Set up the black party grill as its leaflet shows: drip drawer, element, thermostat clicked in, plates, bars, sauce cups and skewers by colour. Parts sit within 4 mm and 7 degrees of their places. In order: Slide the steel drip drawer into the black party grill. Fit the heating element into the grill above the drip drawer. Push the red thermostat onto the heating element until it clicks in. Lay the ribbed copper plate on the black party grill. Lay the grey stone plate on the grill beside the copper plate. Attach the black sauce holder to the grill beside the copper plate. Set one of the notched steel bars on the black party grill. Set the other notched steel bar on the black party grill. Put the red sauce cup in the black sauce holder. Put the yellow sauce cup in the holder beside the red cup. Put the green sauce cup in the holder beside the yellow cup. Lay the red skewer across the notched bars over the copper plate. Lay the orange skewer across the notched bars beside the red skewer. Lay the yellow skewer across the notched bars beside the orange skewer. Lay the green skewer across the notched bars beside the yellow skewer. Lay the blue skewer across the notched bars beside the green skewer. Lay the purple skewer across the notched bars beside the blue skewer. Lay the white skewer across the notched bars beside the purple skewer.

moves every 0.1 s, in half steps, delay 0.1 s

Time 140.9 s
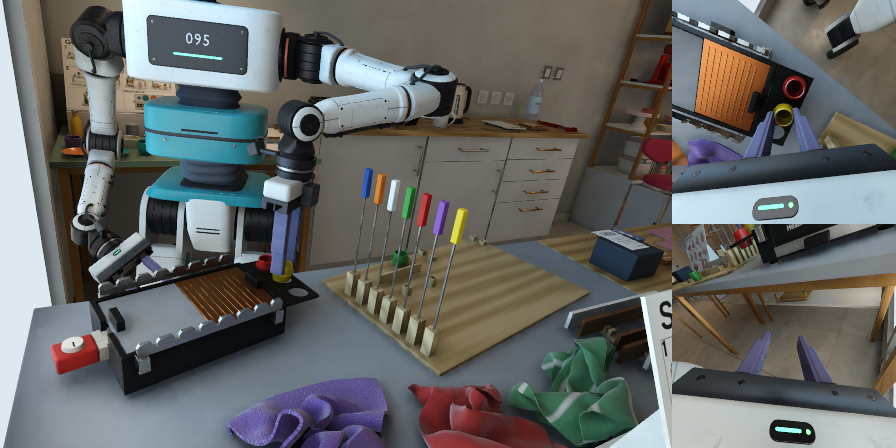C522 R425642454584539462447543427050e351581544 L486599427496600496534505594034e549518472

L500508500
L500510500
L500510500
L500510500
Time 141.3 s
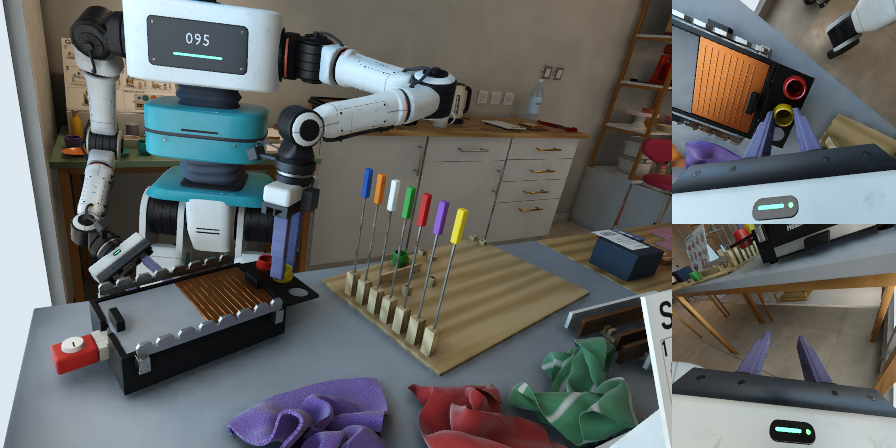C522 R425642454584539462447543427050e351581544 L486601427496600496534505594034e549519472

L500508500500500500511
L500506500
hold
hold
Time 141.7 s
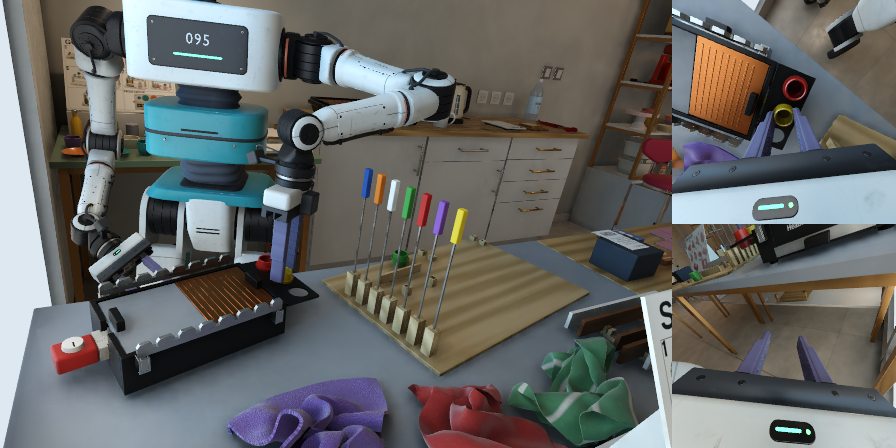C522 R425642454584539462447543427050e351581544 L486602427496600496534505594034e549520472

hold
hold
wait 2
L502478501
L502454504500498500500
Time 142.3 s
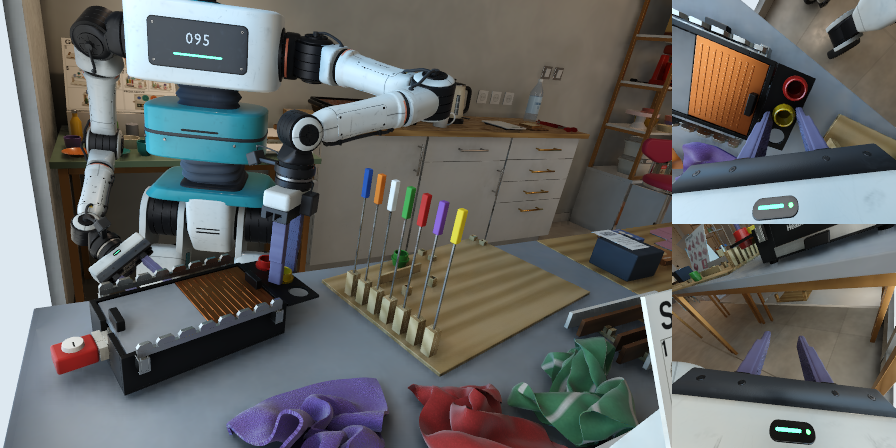C522 R425642454584539462447543427050e351581544 L486602427496600496534505594045e549519472

L508438521503494502500
L518430543508488502500
L528432563512482503500
L537438575515478502503
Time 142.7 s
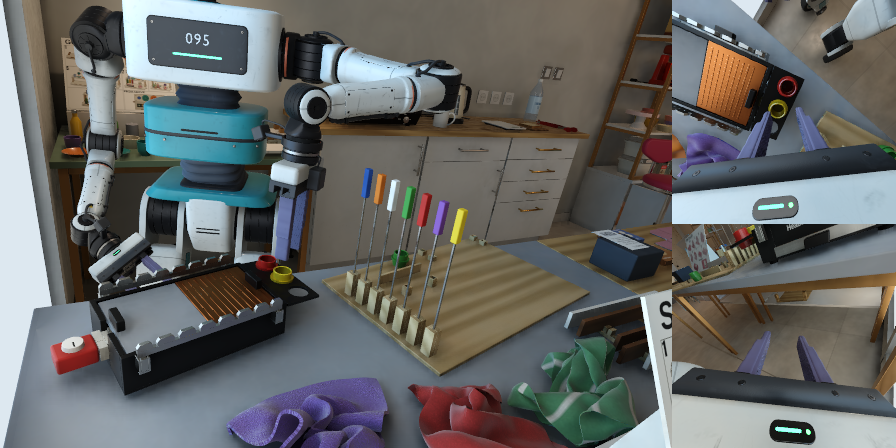C522 R425642454584539462447543427050e351581544 L489588434495600499527502596045e555514479

L544446582517476503500
L551454583515474502500
L559462581514472499500
L566470576514470499500
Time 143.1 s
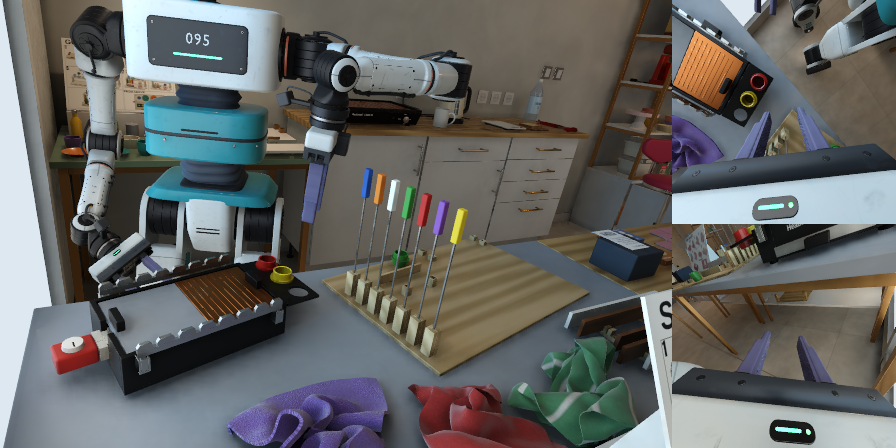C522 R425642454584539462447543427050e351581544 L500577452493599508509493599048e563511497

L578486569511468502500
L585500560507468500500
L592514549504468498500
L593526539499468497500e495504611
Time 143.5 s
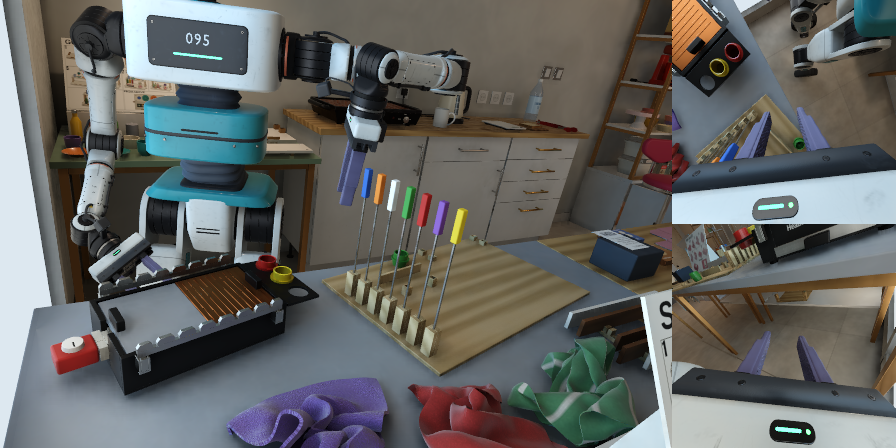C522 R425642454584539462447543427050e351581544 L515574465490599512487487598048e566511517

Re499502502 L592536533496468495500e487508604
L590544528492466493500e482504589
L584552527492466490500e481498575
L576560529494468487500e482496559
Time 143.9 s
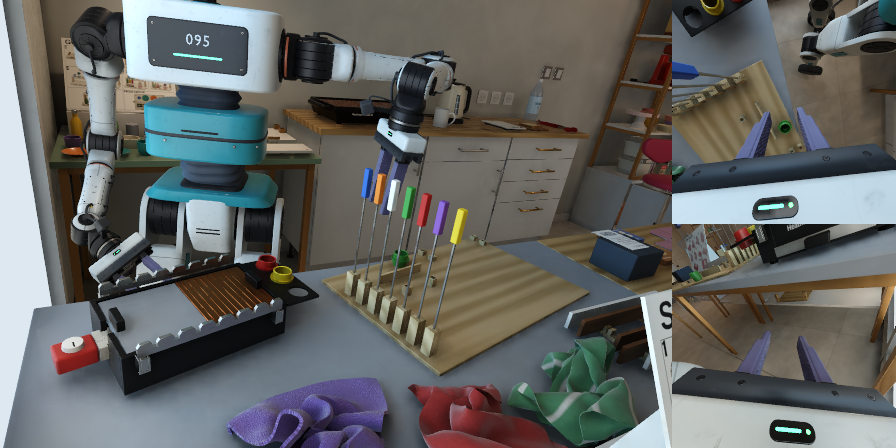C522 R425642454584539462447543427050e351581545 L537583473490599505459491591048e562512544

L563566528494470487500e485494545
L547570526495474488500e490496529
L528560516496484491500
L512544507499492495500
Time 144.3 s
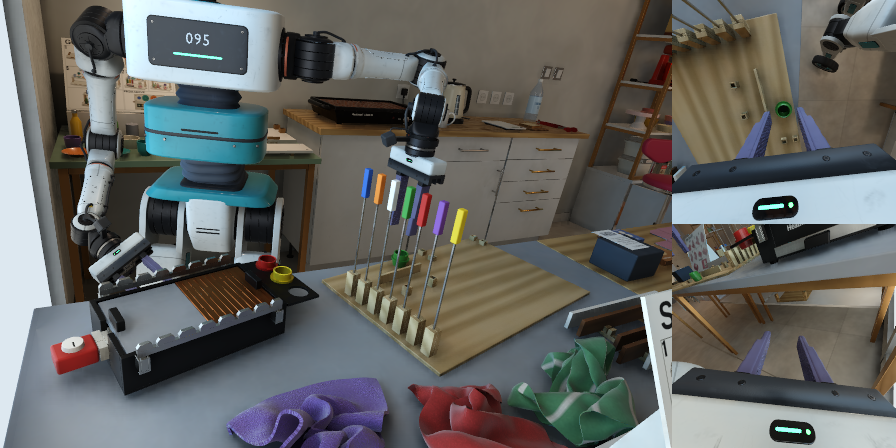C522 R425642454584539462447543427050e351581544 L550598479498600500441499581048e560511551

L503524502
hold
hold
hold
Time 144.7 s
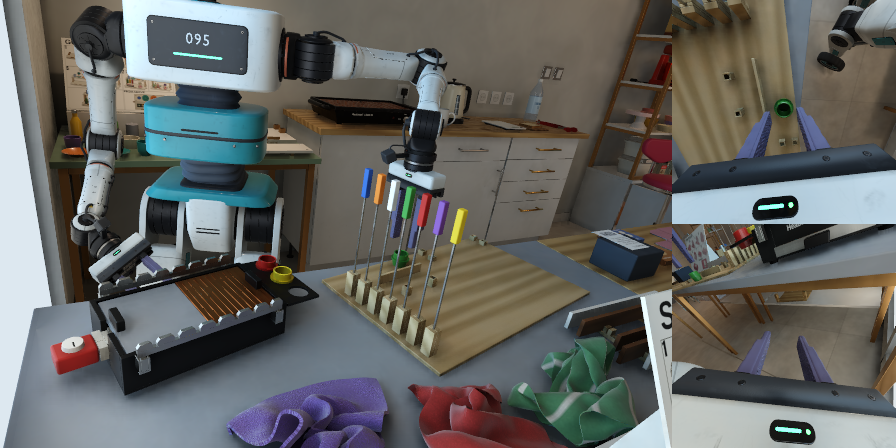C522 R425642454584539462447543427050e351581544 L551602479500600500439500579048e560510550

hold
L500514500
L500528500
L500532500
L500532500
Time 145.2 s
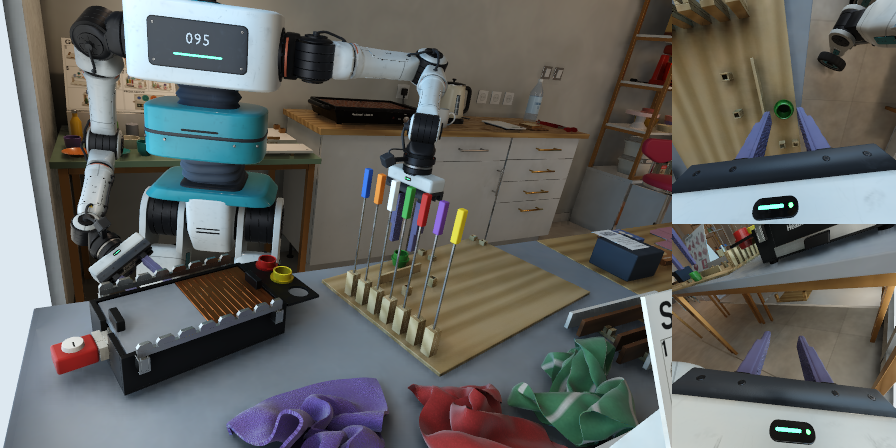C522 R425642454584539462446543427050e351581544 L551606479500600500439500579048e561510548

L500528500
L500524500
hold
L500504500
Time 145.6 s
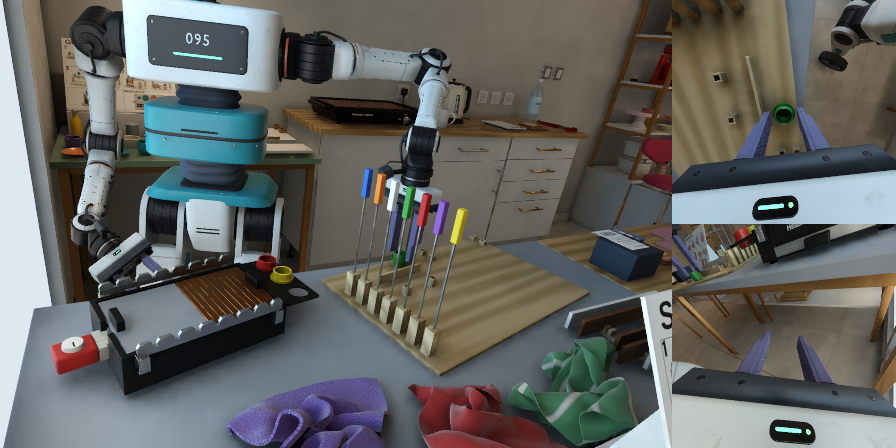C522 R425642454584539462446543427050e351581544 L551612480500600500439500579048e562510545

hold
L500500500500500500482
hold
hold
hold
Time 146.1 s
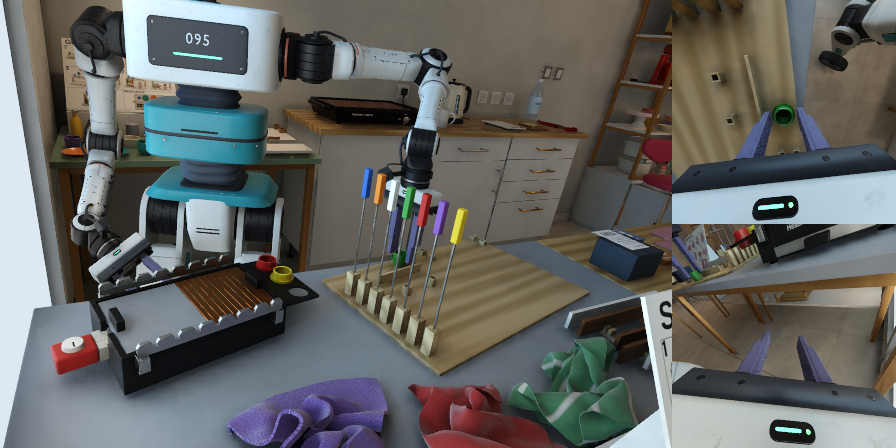C522 R425642454584539462447543427050e351581544 L551612480500600500439500579038e562510545

hold
hold
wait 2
L495476497e496504514
L487452495500496500500e492506518
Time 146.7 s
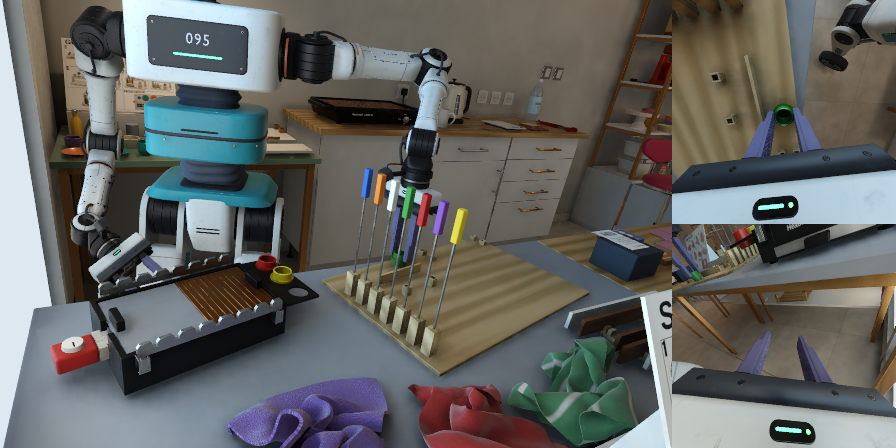C522 R425642454584539462446543427050e351581544 L550610479500600500439500579034e561511546

L466438487503486502500
L443432478509476505500
L428432472510472506500
L422436468509470505500
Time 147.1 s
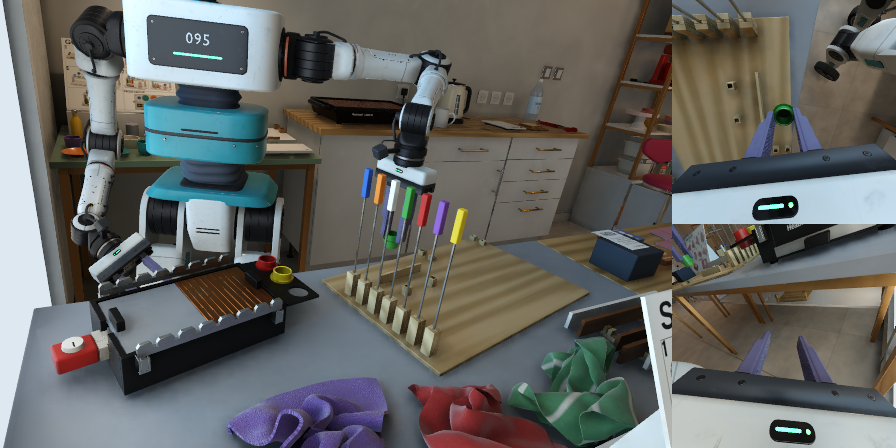C522 R425642454584539462447543427050e351581544 L539596475497600504427495569034e563511542

L419440464509468505500
L418444461509466505500
L418448458510466503500
L417452456508466502500
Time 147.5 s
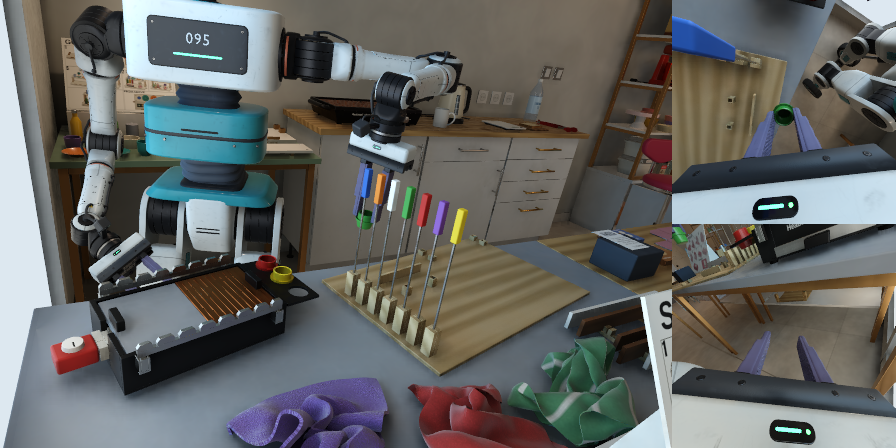C522 R425642454584539462446543427050e351581544 L521583466493599509413489548034e566511523

L418458449506466501500
L420464443505466499500
L427478431503466495500e473482384
L435492422498468492500
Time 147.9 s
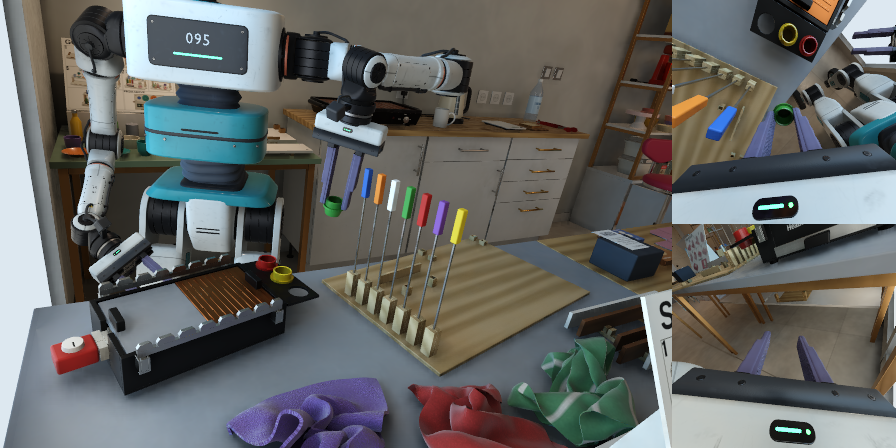C522 R425642454584539462446543427050e351581544 L504575453492599512403490523034e563509498

L447510413493470491500
L460528407489472491500
L475542404487470495500
L489550405486470496500
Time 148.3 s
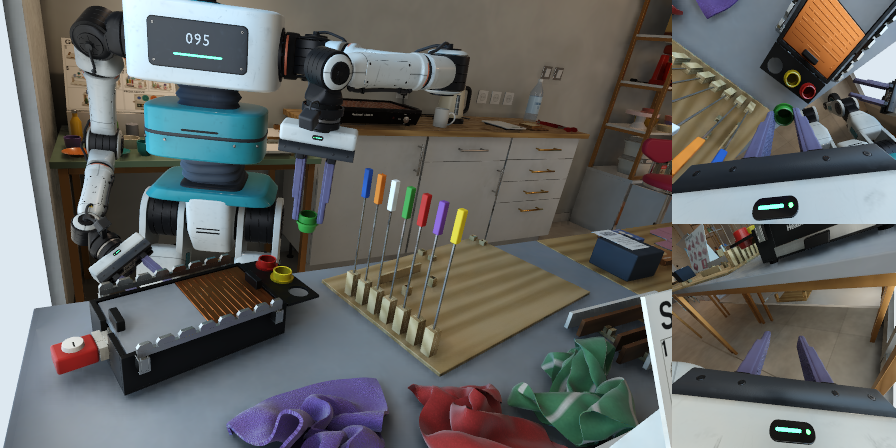C522 R425642454584539462446543427050e351581544 L495579436497600506400496504034e556508481

L500560417487472499500
L506566431490474501500e486520480
L508558456492484502500e489514487
L507544481495494501500
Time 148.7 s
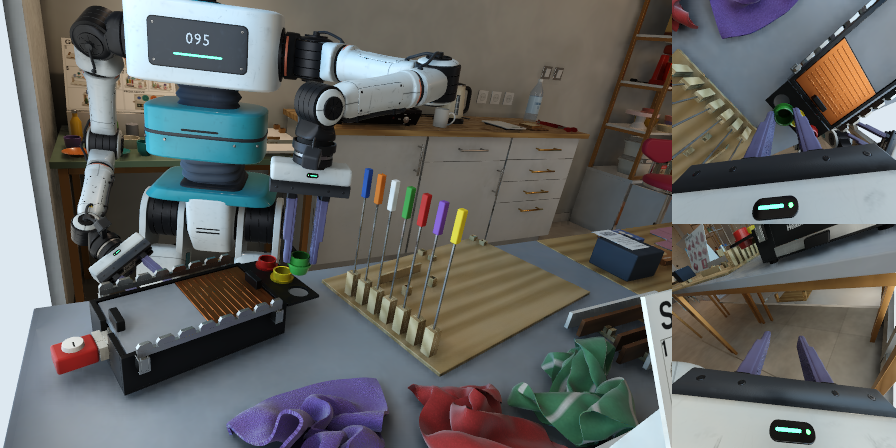C522 R425642454584539462446543427050e351581544 L494593418497600498401496484034e549513472

L505524496
L503508499500498500500
hold
hold
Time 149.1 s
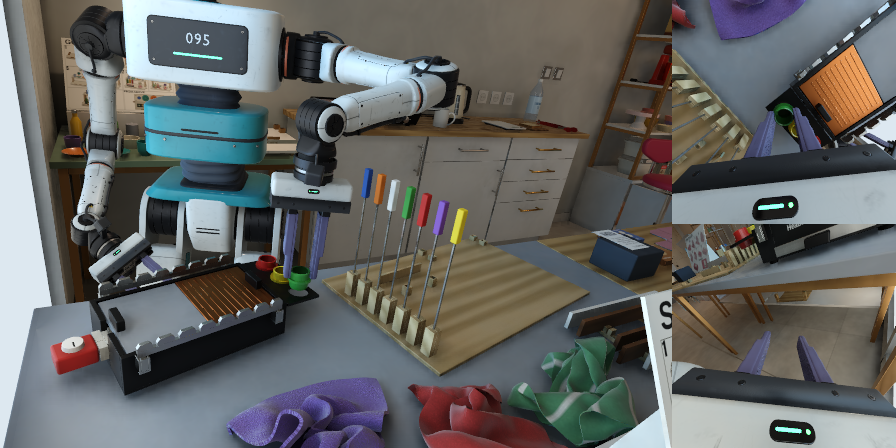C522 R425642454584539462447543427050e351581544 L495596418496600497402496482034e549514472

L502500501
L502504501
L500508500
L498510499
L500510500
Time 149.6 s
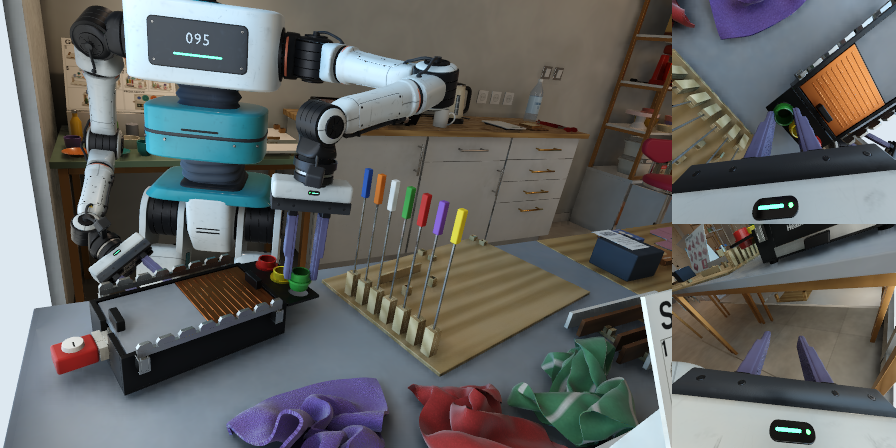C522 R425642454584539462447543427050e351581544 L495597418496600497402496482034e549515472

L500510500
L500508500
L500508500
L500510500
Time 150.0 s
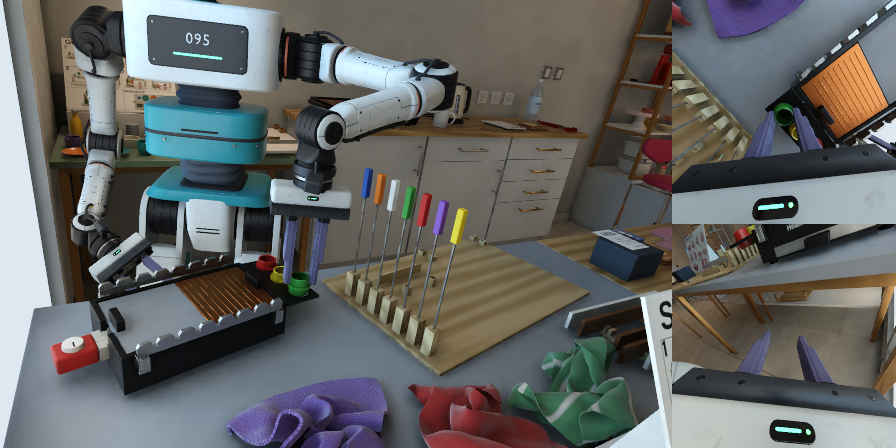C522 R425642454584539462447543427050e351581544 L495599417496600497402496482034e549516471

L500510500
L500508500
L500508500
L500510500500500500511
